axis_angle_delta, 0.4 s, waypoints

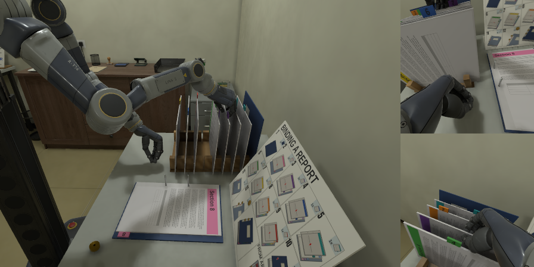R 673 -74 210, 17 39 -90, 96 -26 7, 0, tips 15 43 122, 20 56 125, 4 56 124, -13 55 121, -28 56 110. L 381 -105 50, -7 -39 -92, -99 -6 10, 0, tips 15 -42 124, 22 -51 126, 4 -49 125, -12 -51 122, -28 -53 109. Base. Camera 339 -854 561, 26 84 -48, 96 -29 1

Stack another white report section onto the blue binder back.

right position: 0.1 0.0 2.4; rotation: -0.06 0.33 0.94 1.6; thumb: 0.2 1.9 -0.9; index: 0.0 -1.3 -0.5; middle: 0.0 -0.5 -0.3; ring: 0.0 -0.3 -0.1; little: 0.0 -0.1 0.0
left position: 0.0 0.0 0.0; gripper: 0.0; thumb: 0.1 -0.3 0.0; index: 0.0 0.2 -0.1; middle: 0.0 0.0 0.0; ring: 0.0 0.0 0.0; little: 0.0 0.0 0.0
base: 0.0 0.0 0.0
